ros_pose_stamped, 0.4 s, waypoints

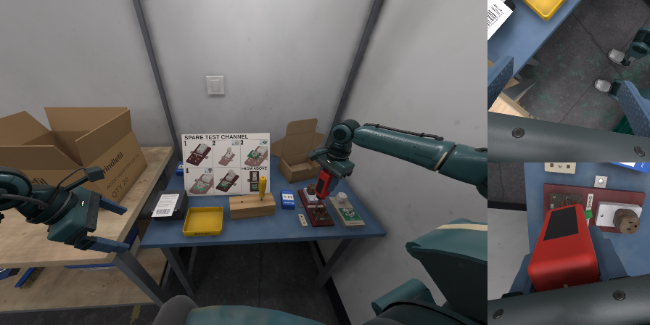R 423 -459 995, -2 -1 -100, 100 2 -2, 42. L 431 183 1043, 10 -44 -89, -98 -22 0, 110. Camera 111 -28 1411, 76 -27 -59, -33 -94 0
right_pose: {position: {x: 0.4227, y: -0.4592, z: 0.9951}, orientation: {x: -0.699, y: -0.715, z: 0.010, w: 0.003}}
right_gripper: {position: 0.0418}
left_pose: {position: {x: 0.4313, y: 0.1828, z: 1.0428}, orientation: {x: 0.760, y: -0.607, z: 0.180, w: 0.146}}
left_gripper: {position: 0.1100}

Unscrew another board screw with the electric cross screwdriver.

right_pose: {position: {x: 0.4175, y: -0.4762, z: 1.0106}, orientation: {x: -0.699, y: -0.715, z: 0.006, w: 0.004}}
right_gripper: {position: 0.0318}
left_pose: {position: {x: 0.4320, y: 0.1821, z: 1.0427}, orientation: {x: 0.760, y: -0.607, z: 0.179, w: 0.146}}
